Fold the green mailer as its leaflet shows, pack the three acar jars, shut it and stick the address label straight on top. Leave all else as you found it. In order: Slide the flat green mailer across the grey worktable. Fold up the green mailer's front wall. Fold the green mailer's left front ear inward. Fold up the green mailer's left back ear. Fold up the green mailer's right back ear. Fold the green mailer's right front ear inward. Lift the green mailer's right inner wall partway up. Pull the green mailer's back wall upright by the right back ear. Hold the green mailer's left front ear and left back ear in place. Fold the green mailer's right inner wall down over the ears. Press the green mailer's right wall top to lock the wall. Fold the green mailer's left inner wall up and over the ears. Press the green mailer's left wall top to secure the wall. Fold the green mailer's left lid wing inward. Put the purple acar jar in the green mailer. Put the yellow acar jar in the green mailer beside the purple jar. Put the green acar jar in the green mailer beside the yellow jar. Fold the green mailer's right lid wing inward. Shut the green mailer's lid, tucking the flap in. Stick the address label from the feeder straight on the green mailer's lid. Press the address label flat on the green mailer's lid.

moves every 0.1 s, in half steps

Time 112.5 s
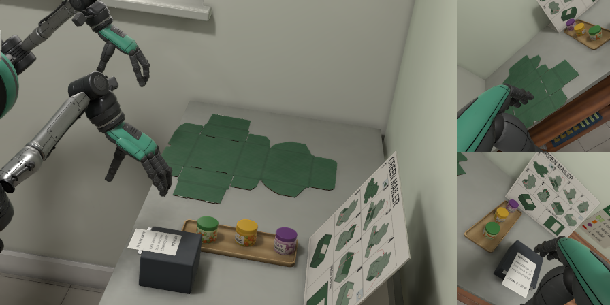C527 R474693592500600500599500488096t515488623i521606624m504606625r487607622l472604602e415671522 L449686710500600501401500514096t515512623i521394624m504394625r487393622l472396602e371693746

hold
R498492499 L497492500
R497474500e493476502 L496476502e513496498
R496454502500500497500e485452503 L496458502500500497500e517482496
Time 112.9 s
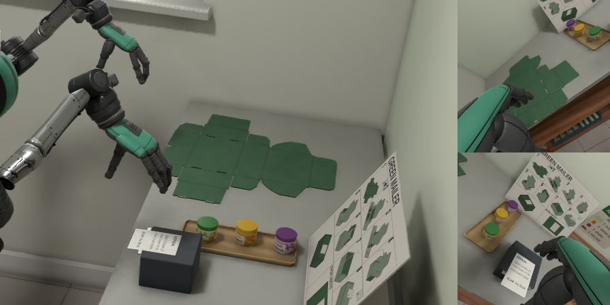C527 R474690592500600500599500488096t515488623i521606624m504606625r487607622l472604602e414670522 L449683710500600501401500514096t515512623i521394624m504394625r487393622l472396602e372693746

R496440502e482440506 L497442500e515466497
R496452499e485450506 L496452499e513464498
R500458500e488454505 L500456500e511464496
R504464498e488456505 L503464500e508466496
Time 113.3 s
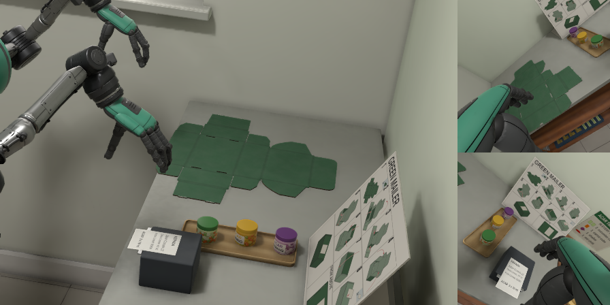C527 R473679593501600500599499488096t515488623i521606624m504606625r487607622l472604602e411658523 L448672710501600501401501514096t515512623i521394624m504394625r487393622l472396602e375686745

R504472498e489462504 L503470500500500503500e510474495
R503488500500500503500e490470502 L503484500e508486491
Le506500492
R500504500
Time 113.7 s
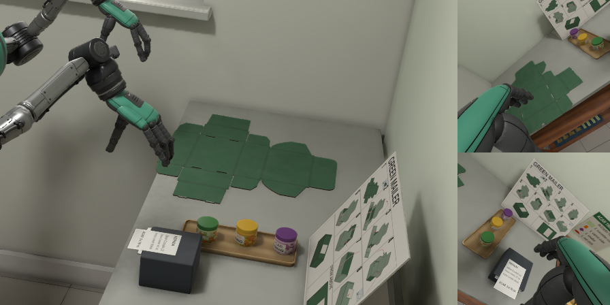C527 R473677592500600500599500488096t515488623i521606624m504606625r487607622l472604602e409652524 L449669710500600501401500514096t515512623i521394624m504394625r487393622l472396602e376682744

hold
hold
hold
Lt500501499i500498499
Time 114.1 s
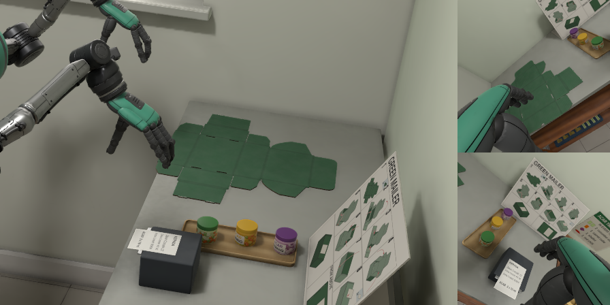C527 R474677592500600500599500487096t515488623i521606624m504606625r487607622l472604602e409652524 L449670710500600501401500514096t515512623i521394624m504394625r487393622l472396602e377683744

Lt500508497i500491496m500495498r500498499
Lt499515492i500484491m500490494r500492495l499495497
Lt501520487i500479485m500482487r500485490l499489492
Lt501516487i500484488m500482486r500483488l498483485
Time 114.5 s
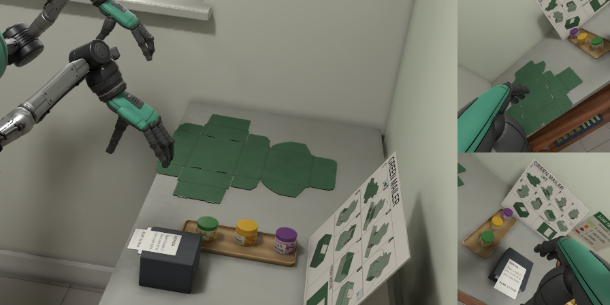C527 R474677592500600500599500487096t515488623i521606624m504606625r487607622l472604602e409652524 L449670710500600501401500514096t516531613i521377615m504379616r487381614l471387596e377683744

Lt500509491i500490490l499487488
Lm500494495r500492494
L500500500r500495495l499496495
Lr500496497l499497496
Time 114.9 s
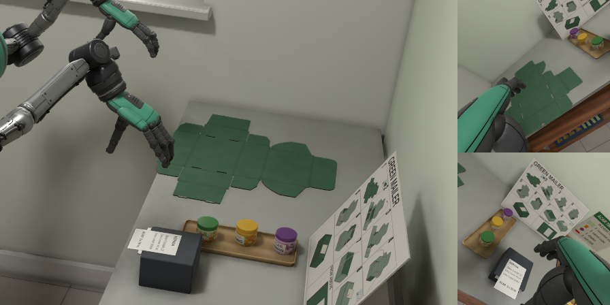C527 R474677592500600500599500487096t515488623i521606624m504606625r487607622l472604602e409652524 L449670710500600501401500514096t515536607i521370607m504370608r487370605l470377586e377683744

Rt500499499i500502499
Rt500492497i500509496m500505498r500502499
Rt499485492i500515491m500514492r500509495l499505497
Rt501480487i500521485m500516489r500515490l499511492
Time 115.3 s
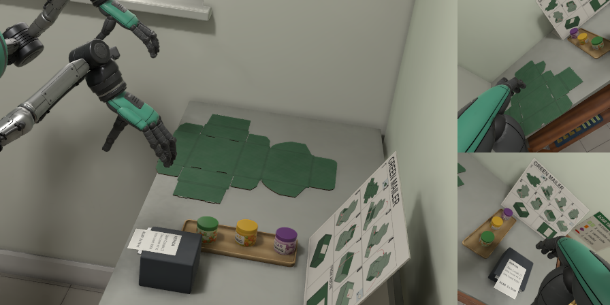C527 R474677592500600500599500487096t515477618i521616619m504616620r487613618l471607600e409652524 L449670710500600501401500514096t515536607i521370607m504370608r487369605l470377585e377683744

Rt500485488i500515488m500514488r500517488l498517485
Rt500491492i500510491m500509492r500511492l499513488
Rm500508494r500508493
Rt500498497r500505495l499504495
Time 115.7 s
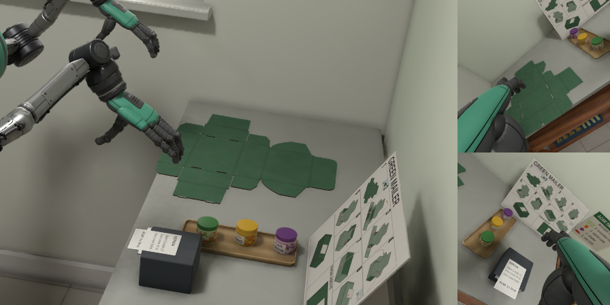C527 R474677592500600500599500487096t515464608i521629607m504629609r487628607l470622587e409652524 L449670710500600501401500514096t515536607i521370607m504370608r487369605l470377585e377683744

Rl499503496
R499500502
R498502506504500501500
R498506514512500505500
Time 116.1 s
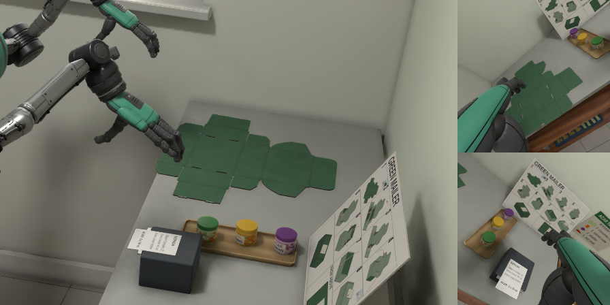C527 R473677593499600502599501488096t515464606i521630607m504631608r487630604l470623585e409652524 L449670710500600501401500514096t515536607i521370607m504370608r487369605l470377585e377683744

R498512524520500507500e498504496
R496516533526500509500e497504495
R494516542534500513500e498506496
R490514552544502516500e496514492
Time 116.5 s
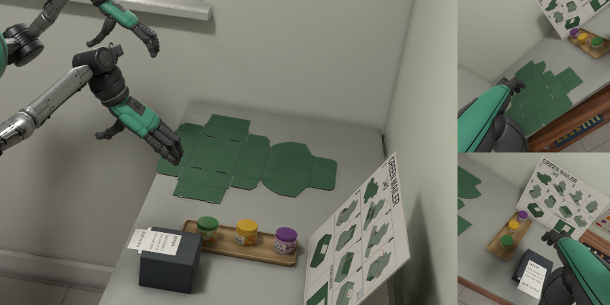C527 R472680602492597523599511489096t515464606i521630607m504631608r487630604l470623585e409654523 L449670710500600501401500514096t515536607i521370607m504370608r487369605l470377585e377683744

R486514559553506521500e498520493
R487502565560510525500e496520492
R489492569568512531500e496520492
R492482569575516535500e496522492
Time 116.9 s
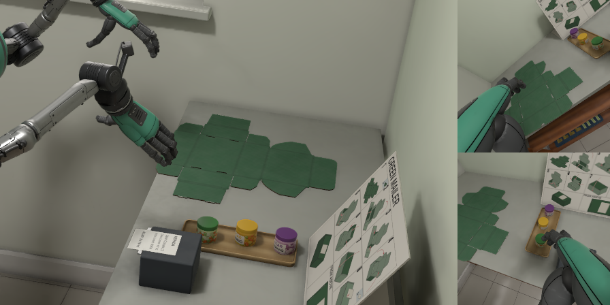C527 R469680617478575563594534492096t515464606i521630607m504631608r487630604l470623585e408657522 L449670710500600501401500514096t515536607i521370607m504370608r487369605l470377585e377683744

R497468566580522542500e496526492
R508450556588530548500e493528489
R522438542593536555500e492530488
R542426522596540560500e492530488
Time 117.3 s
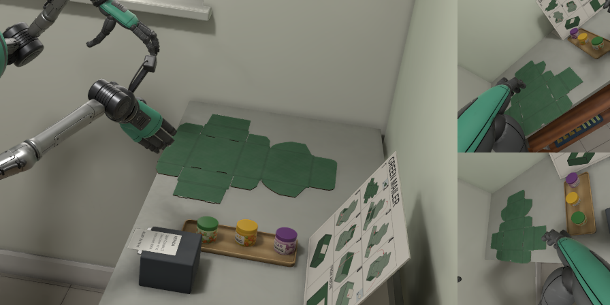C527 R472667629480515597575566505096t515464606i521630607m504631608r487630604l470623585e407663520 L449670710500600501401500514096t515536607i521370607m504370608r487369605l470377585e377683744

R561424496601544567500e490532487
R584430466604550572500e489534488
R607442433606556579500e486534488
R616458407609558587500e489532491
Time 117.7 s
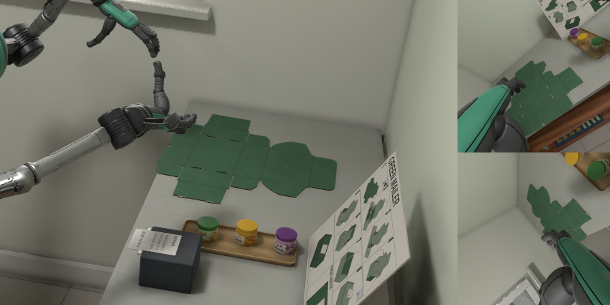C527 R492650620526445580543581541096t515464606i521630607m504631608r487630604l470623585e405669518 L449669710500600501401500514096t515536607i521370607m504370608r487369605l470377585e377683744

R612474398616552595500e494530498
R599490405622544603500
R585512418627536607500
R571544432630532607500
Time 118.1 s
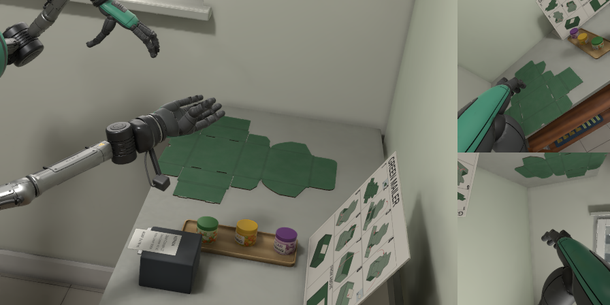C527 R514650598585449509514539591096t515464606i521630607m504631608r487630604l470623585e405674518 L449670710500600501401500514096t515536607i521370607m504370608r487369605l470377585e377683744

R557572464625528603500e518522528
R539588522614520591500e531522550
R522586579603514579500e542528575
R508582614595510570500e543534591
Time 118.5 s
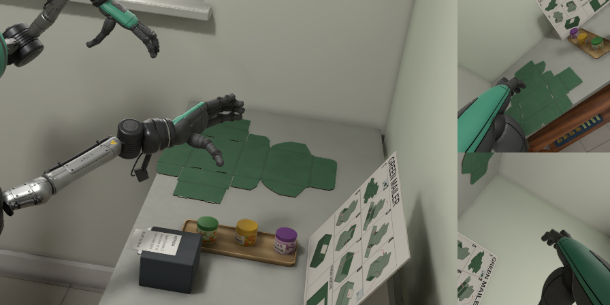C527 R522670604597516481523472593096t515464606i521630607m504631608r487630604l470623585e411679528 L449670710500600501401500514096t515536607i521370607m504370608r487369605l470377585e377683744

R501576619591516566500e538532600
R505568590573530562500
R508556543546542557500e524518596
R506546502524546552500e515510581
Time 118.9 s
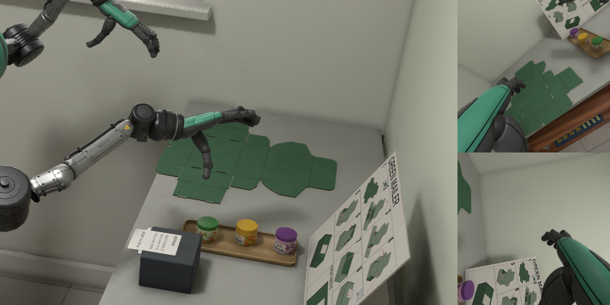C527 R523686618574563478560452564096t515464606i521630607m504631608r487630604l470623585e418685548 L449670710500600501401500514096t515536607i521370607m504370608r487369605l470377585e377683744

R497536476513544550500e510502563
R486530457511540549500e507496545
R481530442514540549500e504496527
R474532431518540547500e502496513
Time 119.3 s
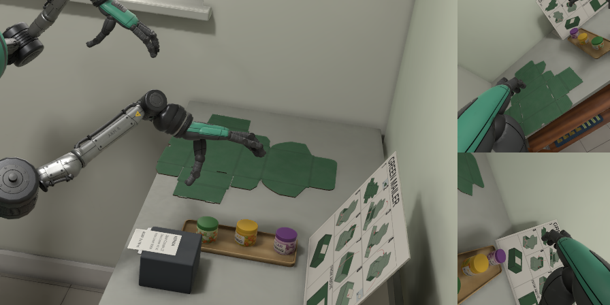C527 R519694608540587469589473538096t515464606i521630607m504631608r487630604l470623585e419684558 L449670710500600501401500514096t515536607i521370607m504370608r487369605l470377585e377683744

R470534430519540545500e502498504
R469530434521538544500
R466526445519534540500
R467518456517528533500
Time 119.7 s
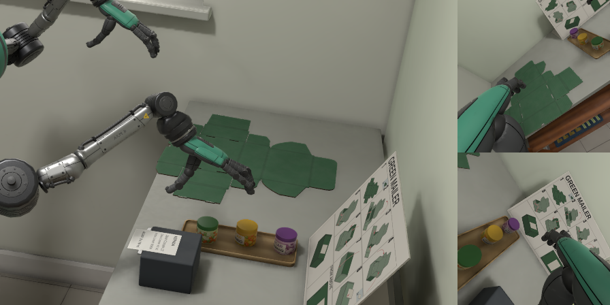C527 R510701596505597478599497511096t515464606i521630607m504631608r487630604l470623585e419684558 L449670710500600501401500514096t515536607i521370607m504370608r487369605l470377585e377683744

R469516466514522527500
R475512474509518523500
R481508482507512519500
R488504490505508512500
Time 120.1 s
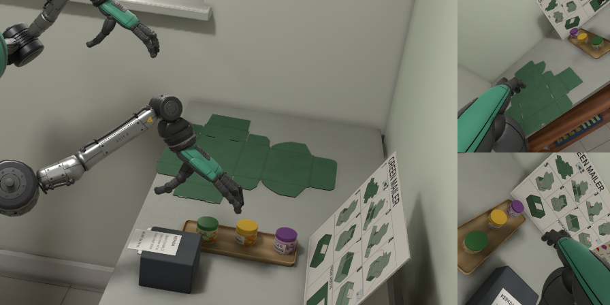C527 R505703591488598485599513500096t515464606i521630607m504631608r487630604l470623585e419684557 L449670710500600501401500514096t515536607i521370607m504370608r487369605l470377585e377683744

R491500495
hold
hold
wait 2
L505500504497498500500
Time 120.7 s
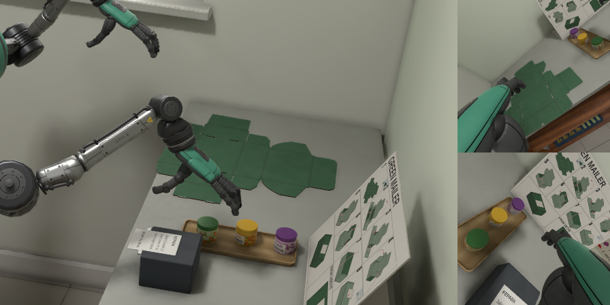C527 R504703591486598486599514499096t515464606i521630607m504631608r487630604l470623585e419684557 L449670710500600501401500514096t515536607i521370607m504370608r487369605l470377585e377683744

R500500500 L515504510494498500500e508510496
L530512517490496499500e515516492
L543520523484496500500e519526487
L555528528480496502500e524530484
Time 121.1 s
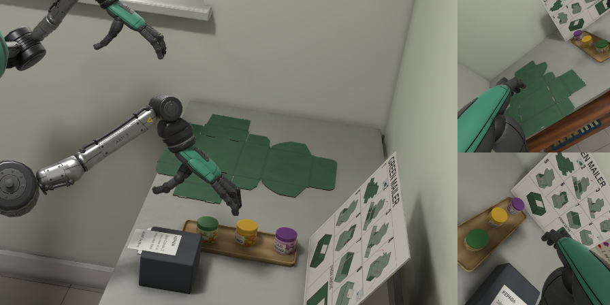C527 R504703591487598486599513499096t515464606i521630607m504631608r487630604l470623585e419684557 L455672713500600494401501511096t515536607i521370607m504370608r487369605l470377585e379686742

R500500500 L566536527480496502500e534534479
L578546519479496503500e543536474
L589556510479498503500e554536467
L599566497483500504500e562532461
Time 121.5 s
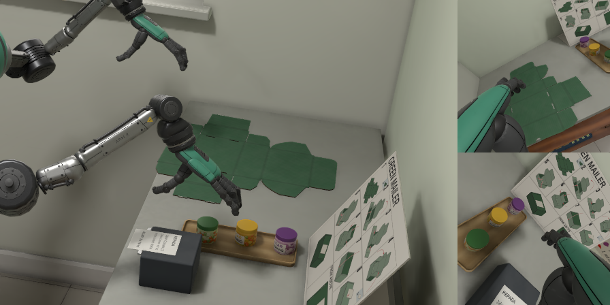C527 R504704591487598486599513499096t515464606i521630607m504631608r487630604l470623585e419684557 L470681716497598479400499509096t515536607i521370607m504370608r487369605l470377585e388692737

L606570480488502505500e569524456
L609568461492506506500e575514451
L606566446498508506500e579506447
L602560435505510507500e579494444
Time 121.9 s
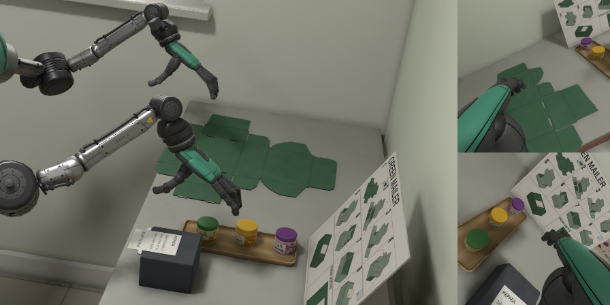C527 R504704591487598486599513499096t515464606i521630607m504631608r487630604l470623585e419684557 L492695709491596473401494514096t515536607i521370607m504370608r487369605l470377585e403695727

L595550428512512505500e575482443
L588538427516512503500e568474445
L575524433518512500500e561468450
L565514442523512498500e553466453
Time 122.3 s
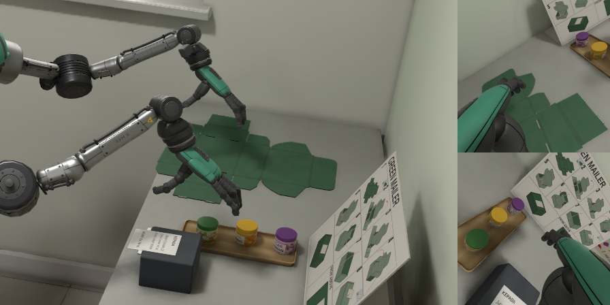C527 R504704591486598486599514499096t515464606i521630607m504631608r487630604l470623585e419684557 L510704695485597484403488522096t515536607i521370607m504370608r487369605l470377585e418690716

L554504454524510497500e543464458
L544500464521508497500e534466463
L532496475518506497500e525472471
L521494484514504496500e516480482
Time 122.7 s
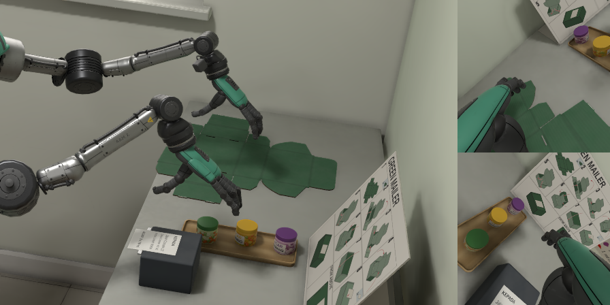C527 R504703591487598486599513499096t515464606i521630607m504631608r487630604l470623585e419684557 L519704688485599500405486526096t515536607i521370607m504370608r487369605l470377585e426683707

L512496492508502496500
hold
L500500500
hold
hold
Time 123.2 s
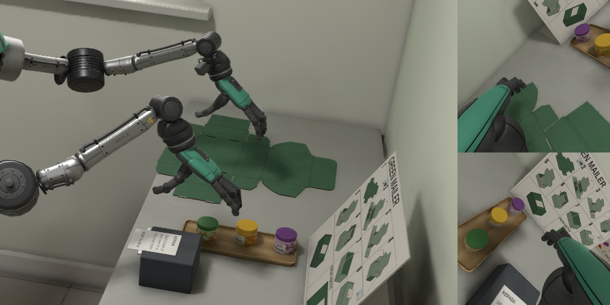C527 R504704591486598486599514499096t515464606i521630607m504631608r487630604l470623585e419684557 L521704687487599504405486526096t515536607i521370607m504370608r487369605l470377585e427681706

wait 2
B500505500
B500512500
B500522500
B500531500
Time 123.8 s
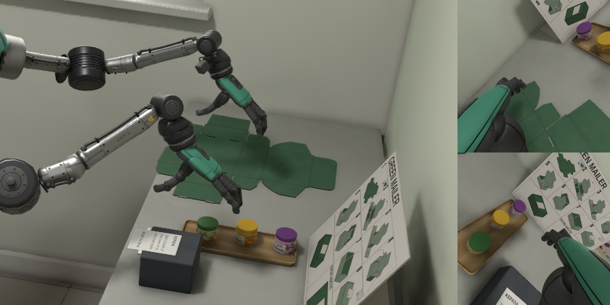C527 R505704594487598486599513499096t515464606i521630607m504631608r487630604l470623585e420684561 L521703691487599504405486526096t515536607i521370607m504370608r487369605l470377585e428681711

B500540500
B500547500
B500552501
B500557501
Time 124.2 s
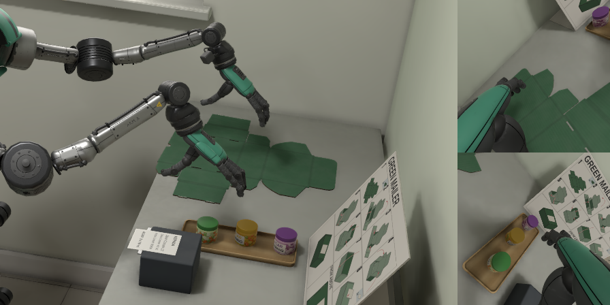C527 R507704614487598486599514500096t515464606i521630607m504631608r487630604l470623585e422684580 L524704710487599504405486526096t515536607i521370607m504370608r487369605l470377585e430681729

B500560500
B500563500
B500563500
B500562501
